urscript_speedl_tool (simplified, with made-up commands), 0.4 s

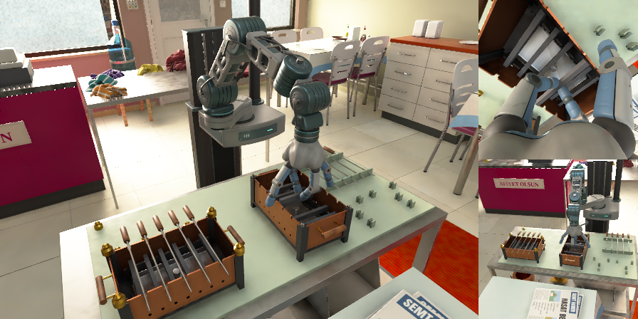R 152 492 697, -1 100 0, 44 0 -90, 4, tips 0 -11 157, 98 0 156, 0 12 157, -98 0 156. Base. Camera 623, -2 49 87, 100 3 0

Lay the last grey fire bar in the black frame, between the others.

speedl(in_tool([0.002, -0.001, 0.088, 0.00, 0.00, 0.00]), a=5)
rq_move(255)
set_thumb([0.000, 0.000, 0.000])
set_index([0.000, 0.000, 0.000])
set_middle([0.000, 0.000, 0.000])
set_ring([0.000, 0.000, 0.000])
set_base([0.000, 0.000, 0.000])
